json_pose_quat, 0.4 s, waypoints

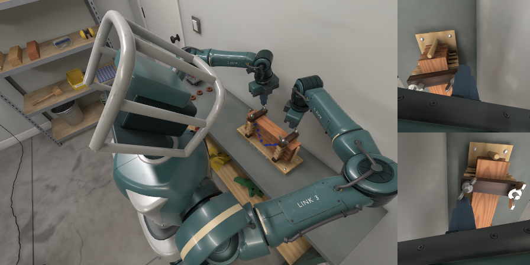R 530 -47 173, 15 7 -99, -94 -30 -17, 0. L 544 119 171, 15 -7 -99, 94 -30 17, 0. Base. Camera 6 -294 750, 27 59 -76, 84 -53 -11
{"right": {"position": [0.530, -0.047, 0.173], "rotation": [0.074, -0.806, 0.586, -0.042], "gripper": 0.000}, "left": {"position": [0.544, 0.119, 0.171], "rotation": [0.074, 0.806, 0.586, 0.040], "gripper": 0.000}, "base": [0.000, 0.000, 0.000]}

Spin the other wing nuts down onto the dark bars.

{"right": {"position": [0.555, -0.079, 0.172], "rotation": [0.076, -0.806, 0.586, -0.043]}, "left": {"position": [0.547, 0.079, 0.171], "rotation": [0.075, 0.806, 0.586, 0.042]}}
